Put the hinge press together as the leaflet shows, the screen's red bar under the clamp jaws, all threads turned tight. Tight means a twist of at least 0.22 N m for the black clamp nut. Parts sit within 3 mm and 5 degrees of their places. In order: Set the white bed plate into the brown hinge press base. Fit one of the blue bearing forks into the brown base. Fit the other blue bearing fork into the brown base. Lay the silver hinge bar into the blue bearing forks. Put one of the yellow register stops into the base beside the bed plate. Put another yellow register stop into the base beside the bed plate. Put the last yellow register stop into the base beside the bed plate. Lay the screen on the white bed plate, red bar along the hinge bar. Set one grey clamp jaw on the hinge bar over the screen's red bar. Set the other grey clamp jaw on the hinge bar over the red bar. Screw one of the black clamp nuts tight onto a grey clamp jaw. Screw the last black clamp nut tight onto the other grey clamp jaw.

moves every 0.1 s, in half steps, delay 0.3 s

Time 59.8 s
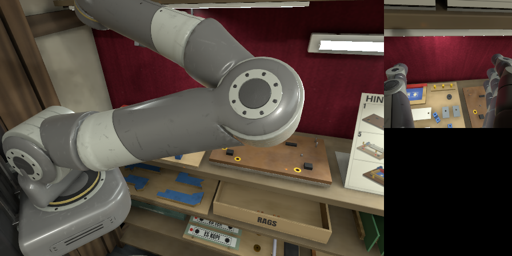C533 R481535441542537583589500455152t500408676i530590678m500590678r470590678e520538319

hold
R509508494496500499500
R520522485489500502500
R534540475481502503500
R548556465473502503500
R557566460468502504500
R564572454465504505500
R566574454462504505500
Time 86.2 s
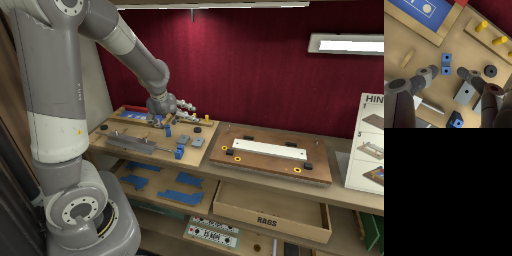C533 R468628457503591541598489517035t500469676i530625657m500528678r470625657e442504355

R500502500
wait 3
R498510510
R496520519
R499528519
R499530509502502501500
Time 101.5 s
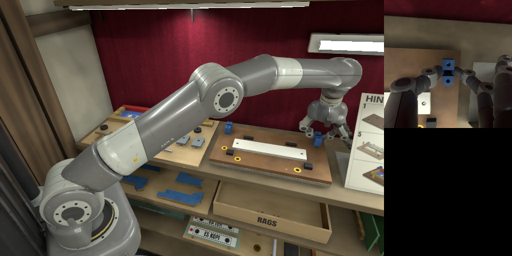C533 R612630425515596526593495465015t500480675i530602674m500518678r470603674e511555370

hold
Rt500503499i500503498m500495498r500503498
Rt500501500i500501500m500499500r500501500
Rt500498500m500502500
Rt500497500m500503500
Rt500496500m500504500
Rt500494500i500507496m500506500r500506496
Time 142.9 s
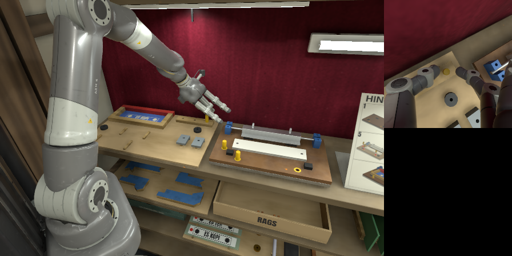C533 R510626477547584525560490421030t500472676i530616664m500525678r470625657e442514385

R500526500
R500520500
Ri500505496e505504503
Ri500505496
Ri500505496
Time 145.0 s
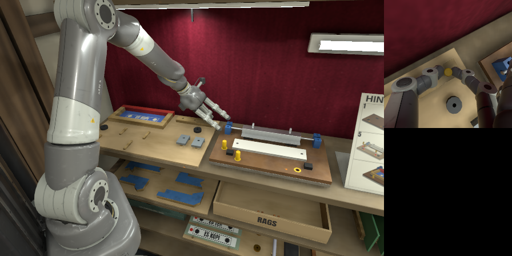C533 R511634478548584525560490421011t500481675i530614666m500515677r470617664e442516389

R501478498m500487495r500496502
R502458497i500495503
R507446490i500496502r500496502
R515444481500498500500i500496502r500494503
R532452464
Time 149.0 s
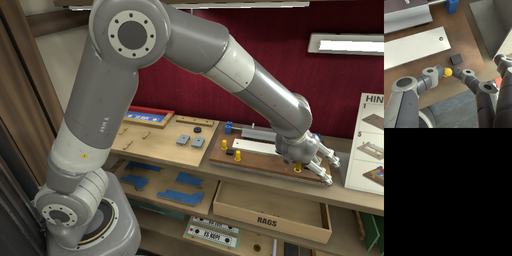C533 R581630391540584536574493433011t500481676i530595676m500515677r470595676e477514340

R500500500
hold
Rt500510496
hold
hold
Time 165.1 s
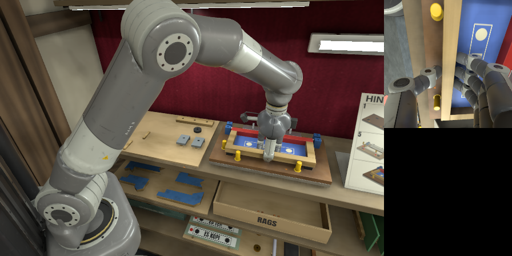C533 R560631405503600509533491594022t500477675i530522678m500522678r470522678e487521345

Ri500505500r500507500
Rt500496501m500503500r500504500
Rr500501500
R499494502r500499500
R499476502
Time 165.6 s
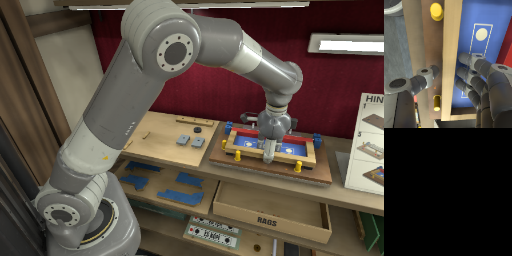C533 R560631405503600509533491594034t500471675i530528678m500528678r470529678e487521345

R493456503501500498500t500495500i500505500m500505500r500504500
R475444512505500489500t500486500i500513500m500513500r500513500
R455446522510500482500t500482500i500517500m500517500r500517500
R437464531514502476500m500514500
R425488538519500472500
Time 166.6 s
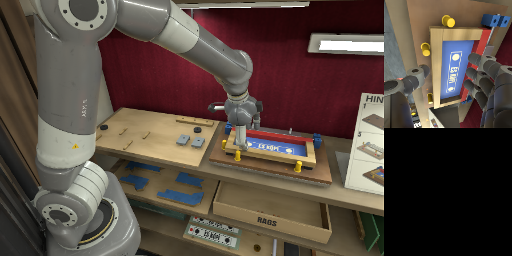C533 R540618417527593524529468590071t500452676i530546678m500546678r470546678e458506344

R416500551486500520500
R427498549480500525500
R437500541476500527500
R445508537474500526500
R450518533477500526500
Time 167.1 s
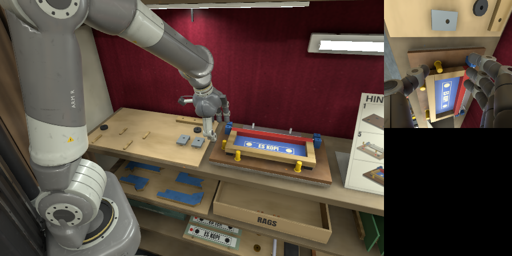C533 R513618432520596519532475592072t500452676i530546678m500546678r470546678e448504349

R463534525483500520500
R476546517488500514500e560528530
R487544508
R496534502
R498516499500500500500
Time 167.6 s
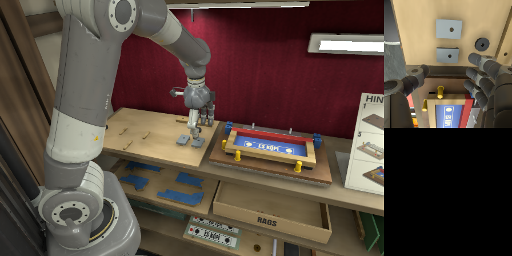C533 R501625439501600501534499594072t500452676i530546678m500547678r470546678e465510358

R500504500
hold
hold
R500512500
R498526499
R498530499
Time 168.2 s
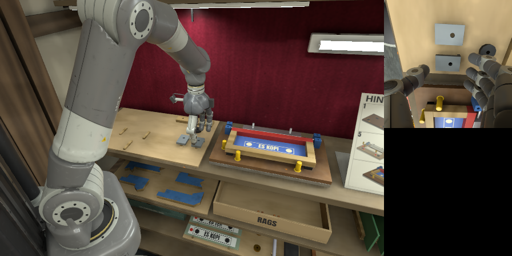C533 R500630439500600500534500594072t500452676i530546678m500547678r470546678e468512360

R500528500
R500524500
R500520500
R500512500
hold
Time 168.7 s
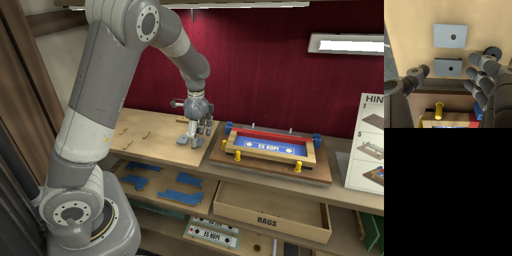C533 R500636439500600500534500594072t500452676i530546678m500547678r470546678e471514361

hold
Rt500504500i500496500m500496500r500496500
Rt500512500i500488500m500488500r500488500
Rt500512500i500488500m500488500r500488500
Rt500502500i500499500m500499500r500499500
Rt500505498i500499499m500498499r500499499
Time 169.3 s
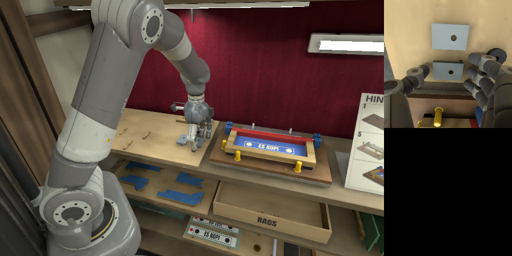C533 R500638439500600500534500594071t500452676i530546678m500546678r470546678e472514362

Rt500509498i500498499m500495499r500498499
Rt500512497i500494499m500493499r500494499
Rt500510498
Rt500510498i500495499m500490498r500495499
Rm500488498r500496500
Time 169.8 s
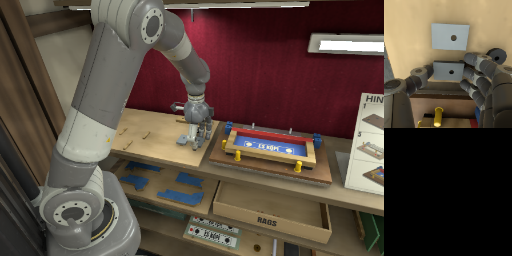C533 R500638439500600500534500594055t500461675i530536678m500540678r470536677e472514362

Rt500510499i500497500m500487498
R500496500t500510498m500486498r500499500
R500480500
R500460500t500511498i500498500m500485498r500499500
R506448499501500498500
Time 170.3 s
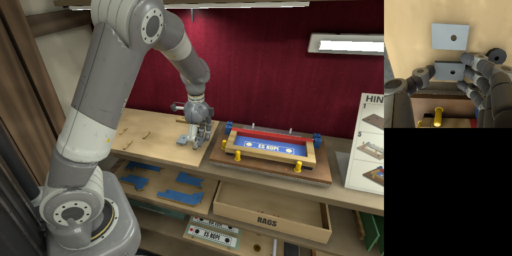C533 R500638439500600500534500594054t500464675i530531677m500541678r470531677e472514362

R513444499505500496500
R527448499511500491500
R540458499516500484500t500508498m500487498
R553472498518500481500t500507499i500501500m500488498r500501500
R564484499522500479500t500506499i500502500
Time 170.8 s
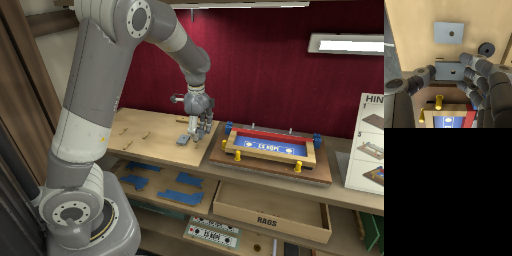C533 R501628439501600502534498594054t500465675i530529677m500542679r470530677e466511358

R576490499523500477500t500505499m500489498r500502500
R586490499520500478500
R592490501511500484500m500486497
R598490503502500494500t500508498i500499500m500485497r500499500
R600492504491500506500t500509498m500484497r500498500e584536509
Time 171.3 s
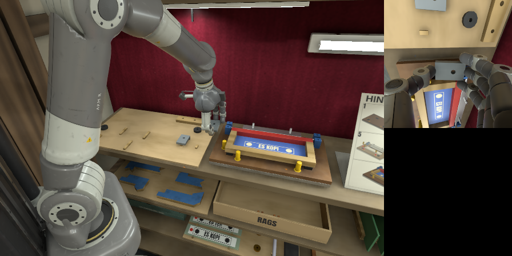C533 R520620440521595522531472591054t500464676i530530677m500542679r470531677e459507352

R597492504484500516500t500511498i500498500
R584490505481500521500
R571492506478500521500t500510498m500486498
R563494505479502520500t500509498i500501500m500488498r500501500
R555496504482502519500t500507498m500489498
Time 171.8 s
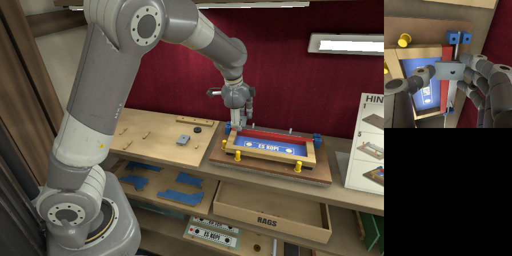C533 R547618441517597517532478592054t500464676i530529677m500541679r470530677e481518356

R538506502488500514500i500502500r500502500
R520516502493500507500t500506499m500489498
R507512500496500502500m500485497r500501500
Rt500509498i500499500r500499500
R500498500t500510498m500485497r500498500
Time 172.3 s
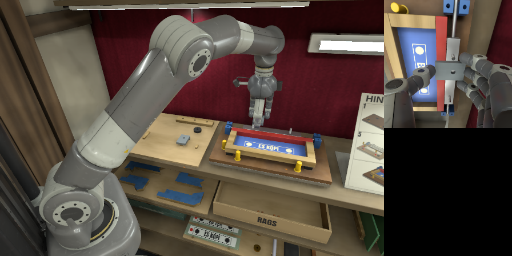C533 R560617441501600502534498594054t500464676i530530677m500541679r470531677e494532367

Ri500498500
R499500502
R487500505t500509498m500488498
R474500509500502500500t500508498i500501500r500501500
R473502508t500507498m500489498
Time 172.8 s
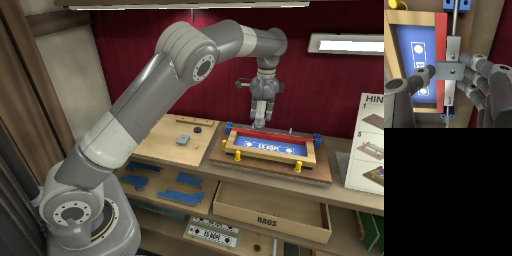C533 R561619441500600500534500594054t500464676i530529677m500541678r470530677e496534369

R481506506i500502500r500502500
R492508504502500501500
R496510502t500508498i500499500m500485497r500500501
R498516499t500510498m500484497r500498500
R500520500i500498500
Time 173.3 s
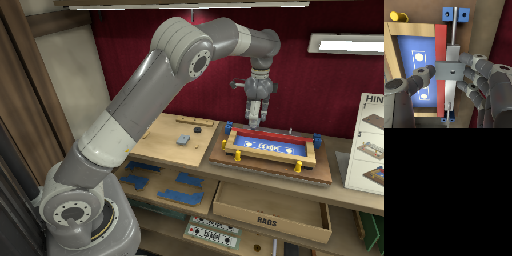C533 R556620443500600500535500594054t500464676i530530677m500541678r470531677e494532369

R500522500
R500522500t500509498m500488498
R501514498i500501500r500501500
Rt500508498
R498500499t500507499m500489498
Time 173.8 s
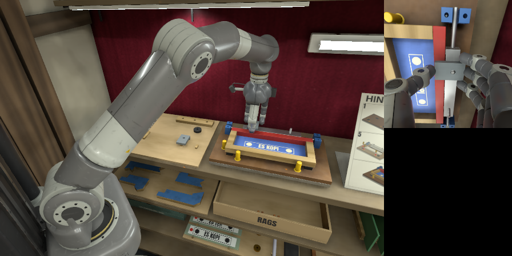C533 R555624443499600500535500594054t500464676i530529677m500541678r470530677e495533369

Ri500501500m500488498
Rm500486498
Rt500508498m500485497
hold
Rm500488498
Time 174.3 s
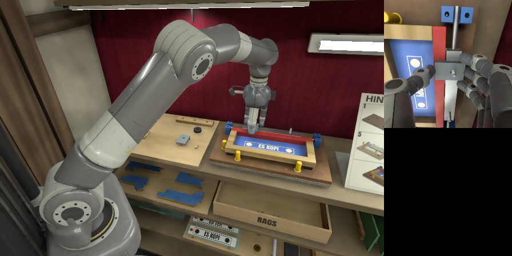C533 R555626443499600500535500594054t500464676i530529677m500541678r470531677e495533369

hold
Rt500505499m500492499
Rt500501500m500498500
Rt500499500i500501500m500501500r500501500
Rt500497500i500503500m500502500r500503500
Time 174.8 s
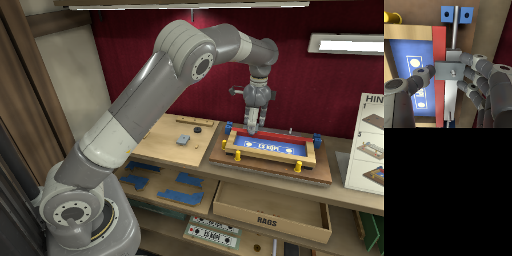C533 R555626443499600500535500594054t500464676i530530677m500541678r470531677e495533369

Rt500496500i500504500m500503500r500504500
Rt500494500i500508500m500505500r500508500
Rt500492500i500512500m500507499r500511500
Ri500510501m500504500
Rm500500499
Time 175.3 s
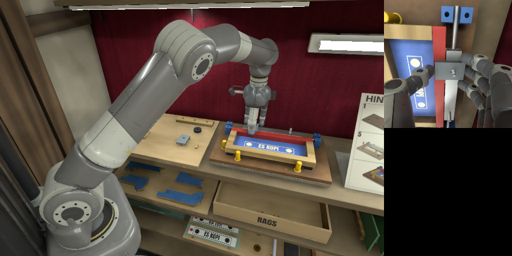C533 R555626443499600500535500594060t500461676i530533677m500544679r470534677e495533369

Rm500496500
R500494500r500501501
R497476500i500501500m500497500
R488462499503500495500t500497500i500503500m500501500r500503500
R468458500511500488500m500501500r500502500
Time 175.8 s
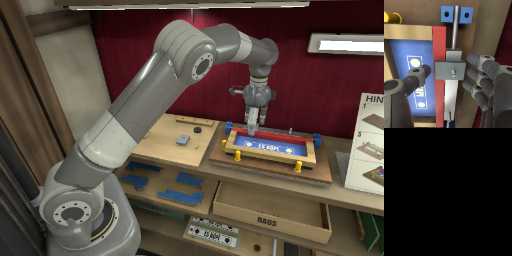C533 R555626443499600500535500594070t500454676i530543678m500547678r470544677e495533369

R450464499517500483500t500498500
R436480497522500479500e427430440
R428494499524500476500e418432443
R423500498524500476500
R415500499522500479500
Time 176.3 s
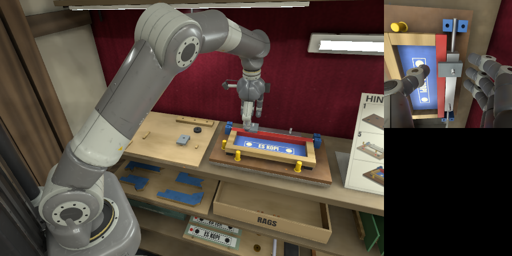C533 R549618443507599508534490593071t500452676i530546678m500546678r470546678e486523362

R408502499520500485500
R402502500516498491500
R404500501504498501500
R404500504495498511500
R409500508485498519500
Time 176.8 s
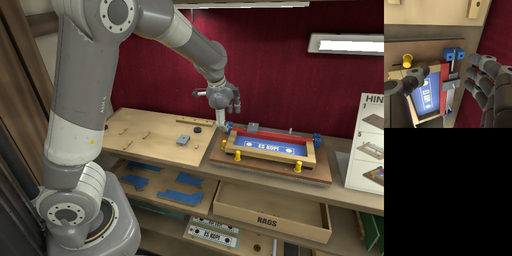C533 R525617444528591530529462588071t500452676i530546678m500546678r470546678e455505350

R418498506477500523500
R427498507474500523500
R435502506472498522500
R442512506474498523500
R452526506479500520500
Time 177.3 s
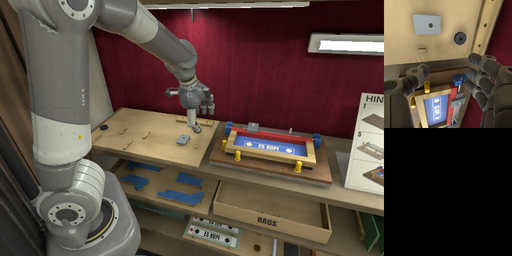C533 R499617444517596520533475591071t500452676i530546678m500546678r470546678e450505352

R466542503484500513500
R477548501489500509500
R489542502
R497530500
R500514500
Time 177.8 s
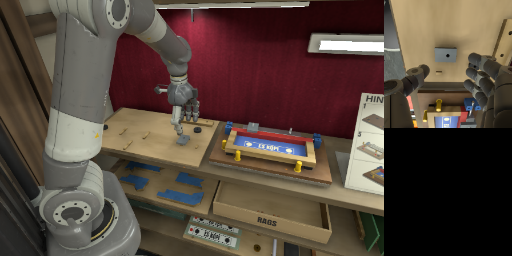C533 R486624445501600501534498594071t500452676i530546678m500546678r470546678e462510360

hold
hold
hold
R500512500
R501524498
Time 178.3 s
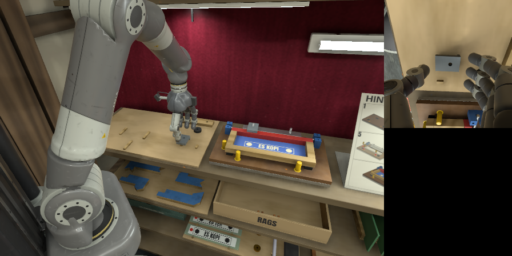C533 R485630445500600500534500594071t500452676i530546678m500546678r470546678e464511362

R501530498
R498528499
R497526500
R500520500
R501510498e512506501
